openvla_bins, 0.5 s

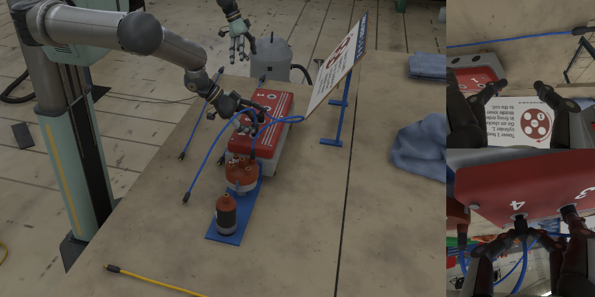R 95 -69 1321, 76 60 27, 27 -66 70, 15, tips 0 -14 143, 23 82 143, 0 18 148, -23 76 146. L 109 -383 1680, 42 85 32, 50 -51 70, 45, tips 0 32 145, 23 -103 129, 0 -31 146, -23 -102 129. Base. Camera 1682, -1 -81 -59

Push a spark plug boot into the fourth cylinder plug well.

127 127 125 127 76 90 0 128 128 128 128 128 128 128 128 128 128 128 128 127 127 128 128 128 128 91 128 128 128 128 128 128 128 128 128 128 128 128 128 128 128
